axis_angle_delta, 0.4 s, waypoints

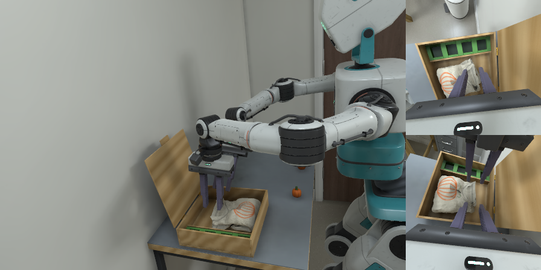R 494 268 88, 9 60 -80, 99 4 14, 35. L 485 372 89, 10 1 -100, 99 5 10, 35. Base. Camera 125 1075 609, 43 -84 -34, -90 -40 -14

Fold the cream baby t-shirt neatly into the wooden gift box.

right position: -1.0 -0.7 2.1; rotation: -0.22 0.70 0.68 0.1
left position: -0.3 0.0 2.2; rotation: 0.13 -0.99 0.01 0.5
base: 0.0 0.0 0.0
